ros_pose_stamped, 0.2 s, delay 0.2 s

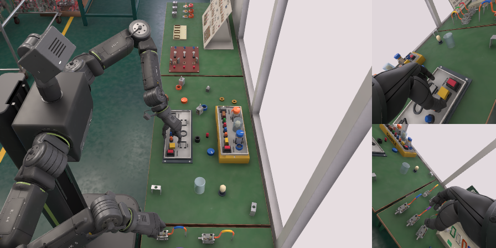R 388 -364 192, 0 0 -100, 97 25 0, 28, tips 12 19 104, 20 59 106, 5 60 105, -8 34 55, -18 33 50. L 434 94 67, -9 -14 -99, -92 39 3, 35, tips 13 -7 105, 13 -72 105, 5 -37 62, -8 -34 56, -18 -33 50. Base. Camera 494 -762 1090, 0 68 -74, 100 1 1
right_pose: {position: {x: 0.3884, y: -0.3645, z: 0.1917}, orientation: {x: -0.614, y: -0.790, z: -0.001, w: 0.001}}
right_gripper: {position: 0.0283}
right_thumb: {thumb_x: 0.0123, thumb_y: 0.0187, thumb_z: 0.1043}
right_index: {index_x: 0.0203, index_y: 0.0594, index_z: 0.1056}
right_middle: {middle_x: 0.0050, middle_y: 0.0598, middle_z: 0.1049}
right_ring: {ring_x: -0.0084, ring_y: 0.0342, ring_z: 0.0553}
right_little: {little_x: -0.0182, little_y: 0.0326, little_z: 0.0502}
left_pose: {position: {x: 0.4343, y: 0.0942, z: 0.0671}, orientation: {x: 0.552, y: -0.830, z: 0.031, w: 0.076}}
left_gripper: {position: 0.0349}
left_thumb: {thumb_x: 0.0126, thumb_y: -0.0069, thumb_z: 0.1046}
left_index: {index_x: 0.0130, index_y: -0.0723, index_z: 0.1051}
left_middle: {middle_x: 0.0050, middle_y: -0.0365, middle_z: 0.0623}
left_ring: {ring_x: -0.0082, ring_y: -0.0338, ring_z: 0.0556}
left_little: {little_x: -0.0179, little_y: -0.0330, little_z: 0.0502}
base: {forward: 0.0000, left: 0.0000, turn_left: 0.000}

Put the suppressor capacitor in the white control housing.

right_pose: {position: {x: 0.3888, y: -0.3664, z: 0.1907}, orientation: {x: -0.614, y: -0.789, z: -0.001, w: 0.002}}
right_gripper: {position: 0.0286}
right_thumb: {thumb_x: 0.0122, thumb_y: 0.0187, thumb_z: 0.1042}
right_index: {index_x: 0.0203, index_y: 0.0595, index_z: 0.1055}
right_middle: {middle_x: 0.0049, middle_y: 0.0594, middle_z: 0.1049}
right_ring: {ring_x: -0.0085, ring_y: 0.0341, ring_z: 0.0550}
right_little: {little_x: -0.0179, little_y: 0.0331, little_z: 0.0499}
left_pose: {position: {x: 0.4474, y: 0.0951, z: 0.0657}, orientation: {x: 0.337, y: -0.923, z: 0.057, w: 0.175}}
left_gripper: {position: 0.0254}
left_thumb: {thumb_x: 0.0126, thumb_y: -0.0149, thumb_z: 0.1047}
left_index: {index_x: 0.0130, index_y: -0.0624, index_z: 0.1053}
left_middle: {middle_x: 0.0049, middle_y: -0.0370, middle_z: 0.0629}
left_little: {little_x: -0.0178, little_y: -0.0330, little_z: 0.0503}
base: {forward: 0.0000, left: 0.0001, turn_left: 0.000}
